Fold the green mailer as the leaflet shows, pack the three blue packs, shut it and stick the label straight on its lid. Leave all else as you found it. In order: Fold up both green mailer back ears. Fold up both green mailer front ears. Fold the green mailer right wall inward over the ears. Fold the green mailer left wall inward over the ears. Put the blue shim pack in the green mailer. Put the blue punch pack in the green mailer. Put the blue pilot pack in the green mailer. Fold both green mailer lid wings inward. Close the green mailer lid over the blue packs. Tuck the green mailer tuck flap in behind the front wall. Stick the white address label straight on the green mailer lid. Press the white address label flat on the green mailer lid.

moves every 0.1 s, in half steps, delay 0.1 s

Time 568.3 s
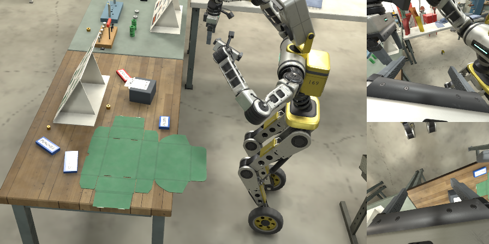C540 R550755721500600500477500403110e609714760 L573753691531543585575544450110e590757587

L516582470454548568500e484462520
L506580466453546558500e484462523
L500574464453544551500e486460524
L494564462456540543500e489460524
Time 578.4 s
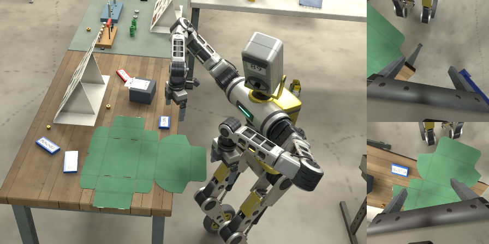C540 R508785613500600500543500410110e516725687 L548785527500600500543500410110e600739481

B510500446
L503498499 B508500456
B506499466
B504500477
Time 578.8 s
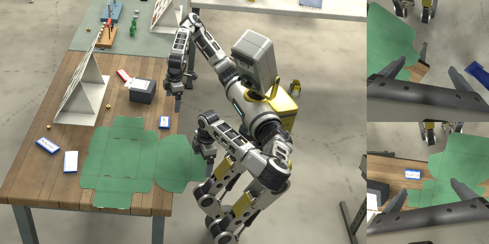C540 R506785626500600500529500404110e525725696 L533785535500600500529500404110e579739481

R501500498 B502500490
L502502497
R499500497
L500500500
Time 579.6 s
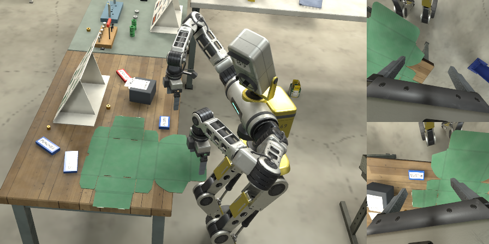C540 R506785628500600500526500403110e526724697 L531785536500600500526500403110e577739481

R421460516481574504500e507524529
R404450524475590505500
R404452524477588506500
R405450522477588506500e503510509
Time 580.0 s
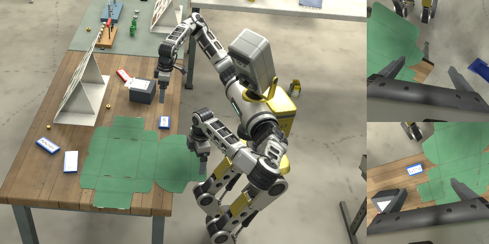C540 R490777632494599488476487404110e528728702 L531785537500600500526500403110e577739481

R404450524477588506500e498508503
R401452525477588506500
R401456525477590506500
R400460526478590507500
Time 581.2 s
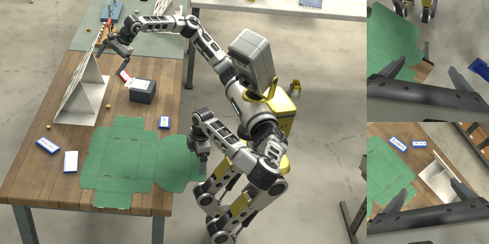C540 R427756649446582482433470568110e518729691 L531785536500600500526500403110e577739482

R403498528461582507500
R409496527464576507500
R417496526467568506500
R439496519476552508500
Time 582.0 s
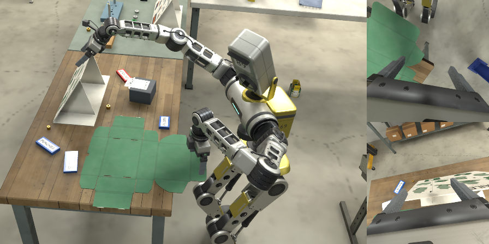C540 R402755658433575501501500600110e507733672 L531785536500600500526500403110e577739482

hold
R532514485516470494495 L480516501500504500494
R564526471533440491491 L457532502502508501487
R580532465542424488500 L446542504502510501500
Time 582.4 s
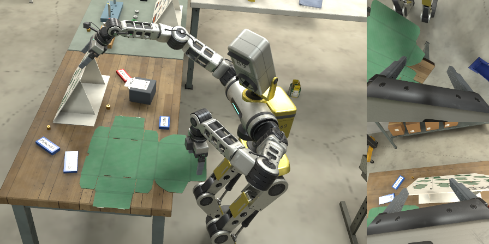C540 R408758655436577496480489597101e510731680 L526789537500600501523501403097e574740482

R585536461546418485495 L443544505502510501494
R587538460546416485500 L443546502503510499500
R590540464546416485495e519496532 L442544504503510499494e460512516
R589542466547416484500e514496522 L442544504502510501500e460510519
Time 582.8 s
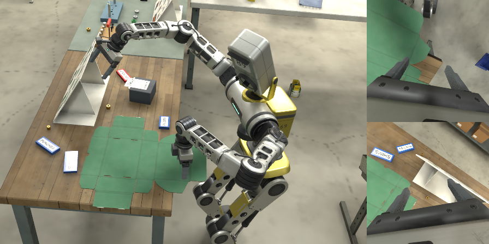C540 R429766646451586489424464553091e515731689 L512799538501600503515502401085e565743485

R586548466547416484495e508500513 L442544504501510503493
R584556465542414485500e506506516 L440546503502510501500
R587566465535412488494e505514521 L440546503502510501494
R590578464528412488500e505522525 L442544504502510501500
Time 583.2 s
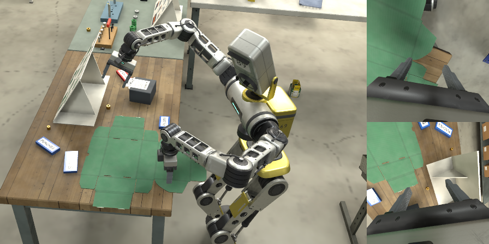C540 R444777639465593489407464495080e517732693 L501808538501600504508504400072e556747490

R590588464522414489493 L443544505502510501494
R585594464518414488500 L442544504503510502500
R584598465516414487494 L442544504503510502494
R583600467516414487500 L444544503502510501500
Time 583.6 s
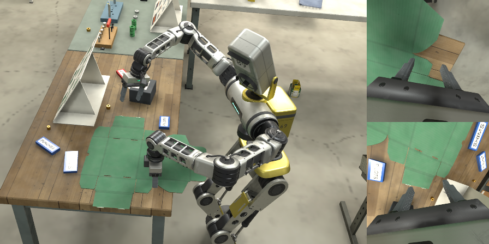C540 R463797632481597486428476435067e516739697 L489817539501600506501506400060e548753496

R582600469517414490494e481524489 L452546503502510501500
R581598470517414490500e476522479 L466540501
R578598471517416490500e471522468 L483530500
R561584478513436492500 L494524501499500502500
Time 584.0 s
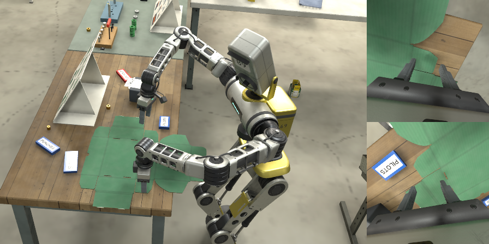C540 R482820625497600492486492401061e511744693 L481826540501600506496506400060e543758501

R535564488506464495500 L499524502
R513550495502486497500 L500522500
R503544499 L500522500
R500528500 L500518500
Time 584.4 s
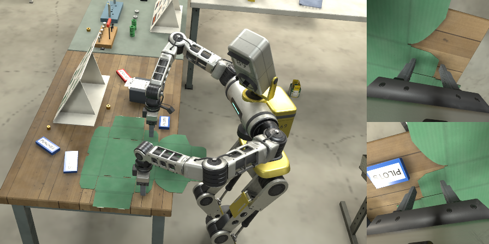C540 R485830623500600494496494400061e508748690 L481830540500600506496506400060e542760501

R500512500
hold
hold
R498504489 L500508510
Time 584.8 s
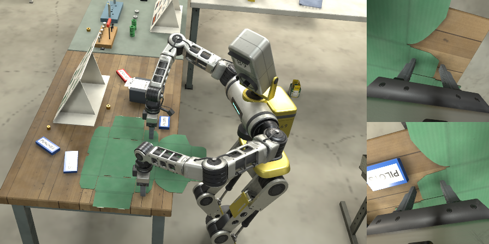C540 R485831623500600495496495400061e507749689 L481830540500600505496505400060e542760501

R499500480 L499502519
R497490479 L501494520
R498478492 L501482513
R500464490 L501466513
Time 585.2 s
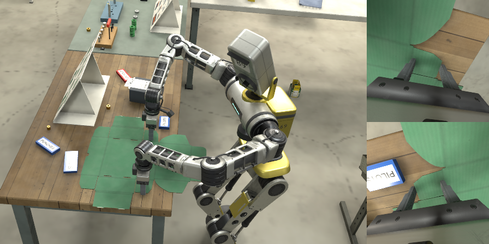C540 R484829621500600495496495400062e507748687 L481829542500600504496504400061e541760502

R498456484e505474496 L500458517
R499454477497500501497 L502454526
R498456474495500504497 L500458529505502503500
R496474492490502515500 L496474509511500512500
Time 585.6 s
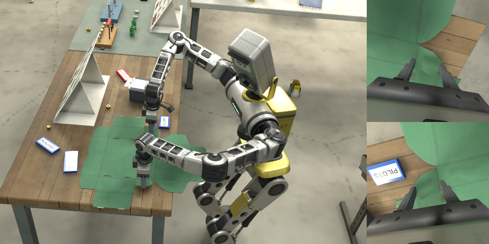C540 R484820618499600495496495400060e507743686 L481820545499600505496505400061e541755503

R493490517485502526500 L493490486518498524500
R493500532484504530500 L491500470520496531500
R492502529485506533500 L490502472519496532500e554510445
R492508519485506533500e528528551 L490508479517494531500
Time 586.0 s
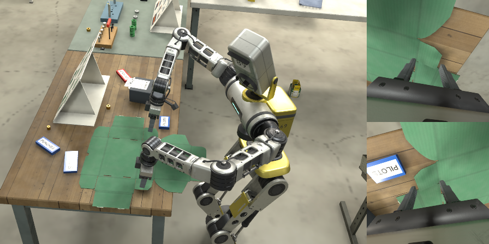C540 R483819623478596485496483401059e514745697 L479819541479596518496517402060e551757492

R492514512485506533500e522538542 L491514489516492533500
R491518506487508533500e515538535 L493518495515492532500
R492520502487510533500e509534523 L494520498515492532500
R492522494487510533500 L491522503515490532500
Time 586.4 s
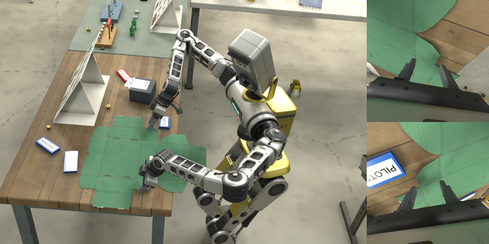C540 R481823624455586478495473404059e517752704 L478823539456586526496527404060e560762484

R492522490487508530500 L493522510516490530500
R494512491491506520500 L496514509512494518500
hold
hold
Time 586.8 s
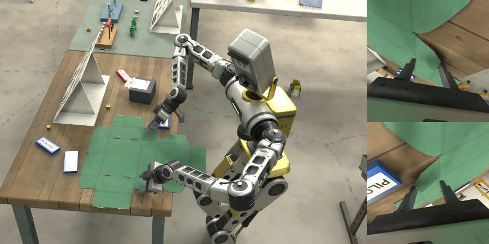C540 R480826623441577475495466406059e516757704 L477826541444577531496535406060e564766482

hold
R497500493 L500500507
R496500488 L499500516
R498498489 L500496514
R501492496 L500490507
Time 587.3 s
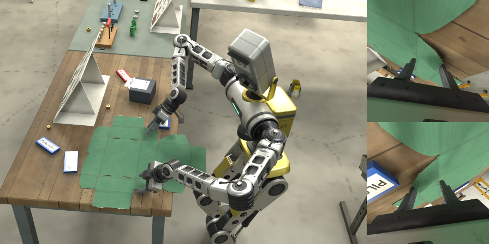C540 R480826622441577475495466406059e515757702 L476826542444577530496534406060e563766483

R501478491 L500480510
R501468488 L501470513
R500462483 L500462517
R499466477500500500483 L500466522500500500482
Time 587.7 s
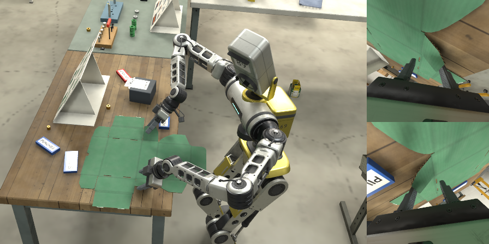C540 R480821620441577475496466406059e514754701 L477821544444577530496534406060e562764483

R499498466 L501496534
R498534460500500500478 L502534540500502500465
R498550474 L501552527
R498544492 L500546507
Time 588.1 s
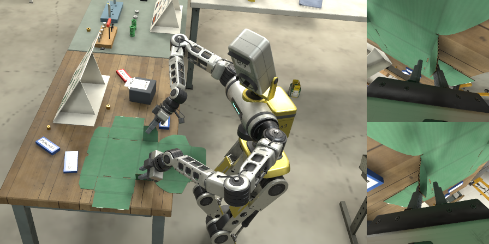C540 R479822613441577475496466406020e509755694 L477822551444577530496534406020e558766486

R502526501 L501526498
hold
hold
R500500500 L500500500
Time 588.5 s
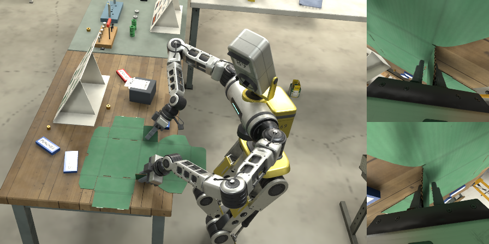C540 R480827613441577475496466406020e508757693 L477827551444577531495534406020e558767486

R500500500500500500480 L500500500500500500480
hold
hold
hold
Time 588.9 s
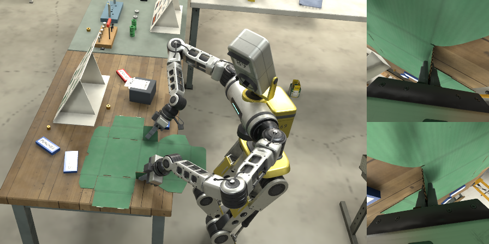C540 R480827613441577475496466406002e508757693 L477827551444577531496534406002e558768486

R500500500497500498500 L500500500501500498500
R499498502489500488500 L501498498509498487500
R501498503481500478500 L501496498519498476500
R501498503476500471500 L504494498522496471500
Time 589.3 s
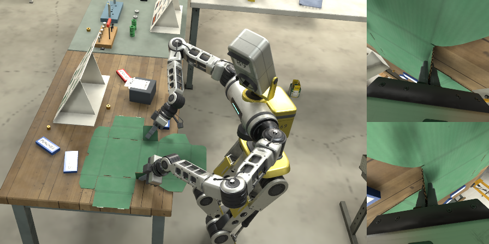C540 R479826613450580467492457410002e511758698 L477826551453580538501543410002e558767486

R503498502476500471500 L509496497523492470500
R506498502477502470500 L515496496523490470500
R509498501477502470500 L518498495523488470500e505500496
R510498500477502470500 L522498496522486471500
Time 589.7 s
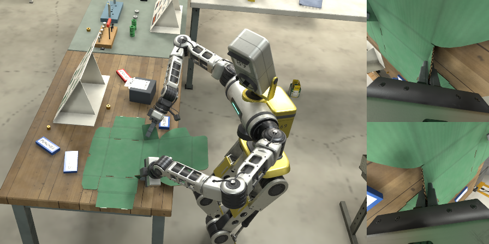C540 R480826613464581454482446418002e517758705 L480826550466581547516555418002e558768486

R510500500479502471500 L523496494520486470500
R513500499480502469500e510498510 L526498494522484471500
R513500499481502470500 L528500495522482471500
R513500499483504469500 L529498496521482473500
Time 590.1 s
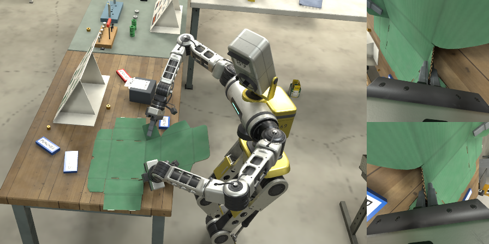C540 R482825613480579442469438428002e520759708 L485825549476578557537562431002e561769484

R516500498484504470500 L532500495519480472500
R516500498484504470500 L532500495519480472500
R515500496486506471500 L532500495520478475500
R515500496487506469500 L532500495520478475500
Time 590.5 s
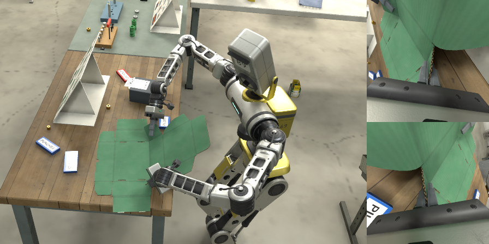C540 R485825613494574433453438437002e522762710 L492825548481574565558562447002e566771481

R515500496489506470500 L532498495518478474500
R515500496489508470500 L531500497518476474500
R515500496491510470500 L531500497519476476500
R513500495491510470500 L529500496517476475500
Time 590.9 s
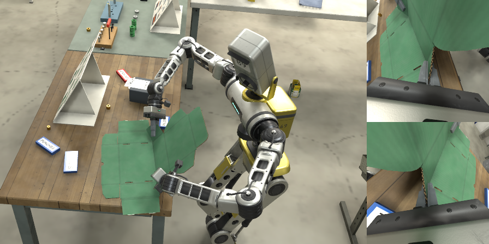C540 R489825612506567426435446446002e522765710 L500825547481567572578554470002e573772478

R512500496493510471500 L529500496517476475500
R512500496493512471500 L528502498517474475500
R511500495496512471500 L526500498517474475500
R511500495496514471500 L524500497515474474500
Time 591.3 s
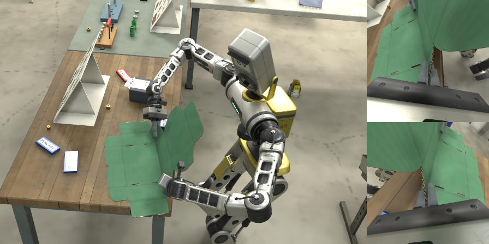C540 R491825611513562422421459455002e522766710 L505825546478561576591541492002e580773476

R508500496499514470500 L521500497515474474500
R508502496499516470500 L520502499512474475500
R505502496500518471500 L518502498512474475500
R505500496503520471500e495494497 L511500498514474473500
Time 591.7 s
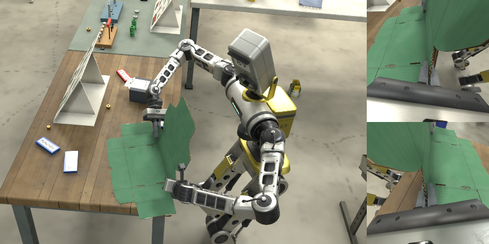C540 R492825610515558420410474464002e522767710 L509825546475558577596526512002e586772474

R502500497504520469500 L508500498512476472500e509490497
R499500497507520468500 L503500499511478469500
R498500499507518468500 L500500500510480468500
R497500498510516468500 L498500499508484467500
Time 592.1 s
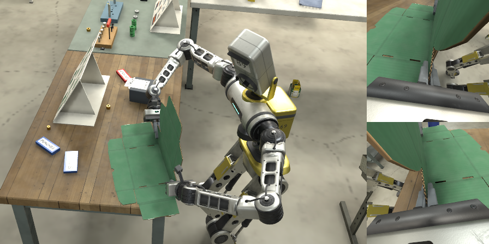C540 R493825610517557420403497477002e521766709 L510824546474557578596503529002e586771474

R494500498511514466500 L496502499509486465500
R494502498512512465500 L494502498509488462500
R494502498512512465500e480488476 L494502498509488462500
R494500498514512466500 L494502498508488464500
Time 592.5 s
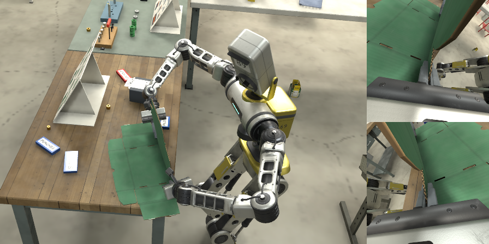C540 R492825610525558422404524487002e517764706 L509825545482558579590476537002e582770475

R494500498514510466500 L493502500506488463500
R494504498515510464500 L493502500506490463500
R494502498515510464500 L494502498504490462500
R495502497516510465500 L494502498504490462500
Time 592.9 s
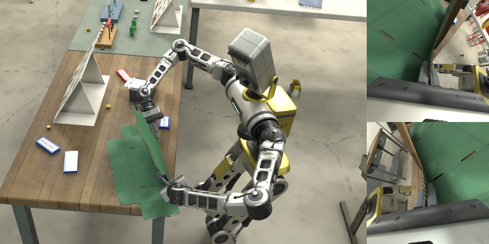C540 R490825609534558426413549498002e513763701 L508825545492558581576451542002e576769477

R495502497518510466500 L494504498503490463500
R495504497518508466500 L493504500503492463500
R496504499518508466500e478494465 L493504500501492462500
R497504498518508466500 L494504501501492462500e465496515
